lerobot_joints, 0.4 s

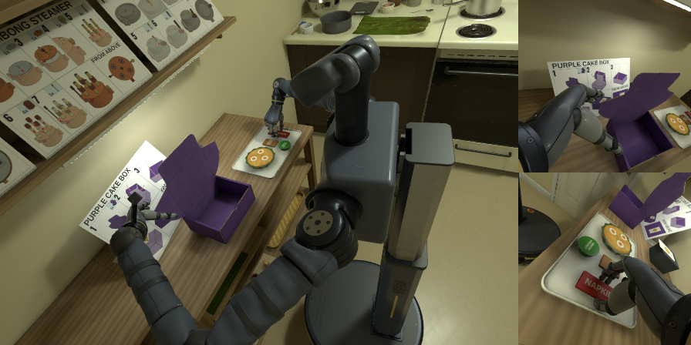R joints 28 56 -9 52 90 -97 -101, 457 -539 20, 1 2 -100, 23 97 2, 36, tips 15 20 125, 24 71 126, 6 71 126, -10 40 66, -21 39 59. L joints 72 57 -63 95 104 -48 35, 594 166 281, -13 -73 -67, -98 17 0, 96, tips 15 12 123, 21 -106 124, 4 -106 125, -13 -107 122, -28 -104 102. Torso joints 737. Base. Camera -16 562 950, 36 -62 -70, -93 -31 -20
{"right_j1.pos": 28.3, "right_j2.pos": 56.1, "right_j3.pos": -9.3, "right_j4.pos": 52.2, "right_j5.pos": 90.2, "right_j6.pos": -96.6, "right_j7.pos": -101.2, "right_grip.pos": 38, "right_thumb_x.pos": 14.5, "right_thumb_y.pos": 19.8, "right_thumb_z.pos": 125.1, "right_index_x.pos": 24.1, "right_index_y.pos": 71.3, "right_index_z.pos": 125.9, "right_middle_x.pos": 6.0, "right_middle_y.pos": 71.2, "right_middle_z.pos": 126.1, "right_ring_x.pos": -10.1, "right_ring_y.pos": 40.4, "right_ring_z.pos": 66.4, "right_little_x.pos": -21.0, "right_little_y.pos": 39.3, "right_little_z.pos": 59.5, "left_j1.pos": 72.4, "left_j2.pos": 57.2, "left_j3.pos": -63.5, "left_j4.pos": 95.1, "left_j5.pos": 104.0, "left_j6.pos": -48.2, "left_j7.pos": 35.0, "left_grip.pos": 100, "left_thumb_x.pos": 15.1, "left_thumb_y.pos": 12.0, "left_thumb_z.pos": 123.1, "left_index_x.pos": 21.1, "left_index_y.pos": -105.7, "left_index_z.pos": 124.2, "left_middle_x.pos": 4.0, "left_middle_y.pos": -106.2, "left_middle_z.pos": 125.3, "left_ring_x.pos": -12.5, "left_ring_y.pos": -106.9, "left_ring_z.pos": 121.5, "left_little_x.pos": -28.1, "left_little_y.pos": -104.4, "left_little_z.pos": 102.2, "t1.pos": 737.1, "forward.pos": 0.0, "left.pos": 0.0, "turn_left.pos": 0.0}

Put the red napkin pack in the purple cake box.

{"right_j1.pos": 28.3, "right_j2.pos": 56.8, "right_j3.pos": -8.9, "right_j4.pos": 53.3, "right_j5.pos": 90.7, "right_j6.pos": -97.4, "right_j7.pos": -100.1, "right_grip.pos": 21, "right_thumb_x.pos": 15.6, "right_thumb_y.pos": 31.9, "right_thumb_z.pos": 122.0, "right_index_x.pos": 23.5, "right_index_y.pos": 64.4, "right_index_z.pos": 124.5, "right_middle_x.pos": 6.0, "right_middle_y.pos": 65.6, "right_middle_z.pos": 124.0, "right_ring_x.pos": -10.0, "right_ring_y.pos": 40.3, "right_ring_z.pos": 61.5, "right_little_x.pos": -20.0, "right_little_y.pos": 39.3, "right_little_z.pos": 56.1, "left_j1.pos": 72.4, "left_j2.pos": 57.3, "left_j3.pos": -63.5, "left_j4.pos": 95.1, "left_j5.pos": 104.0, "left_j6.pos": -48.2, "left_j7.pos": 34.9, "left_grip.pos": 100, "left_thumb_x.pos": 15.1, "left_thumb_y.pos": 12.0, "left_thumb_z.pos": 123.1, "left_index_x.pos": 21.1, "left_index_y.pos": -105.7, "left_index_z.pos": 124.2, "left_middle_x.pos": 4.0, "left_middle_y.pos": -106.2, "left_middle_z.pos": 125.3, "left_ring_x.pos": -12.5, "left_ring_y.pos": -106.9, "left_ring_z.pos": 121.5, "left_little_x.pos": -28.1, "left_little_y.pos": -104.4, "left_little_z.pos": 102.2, "t1.pos": 737.1, "forward.pos": 0.0, "left.pos": 0.0, "turn_left.pos": 0.0}
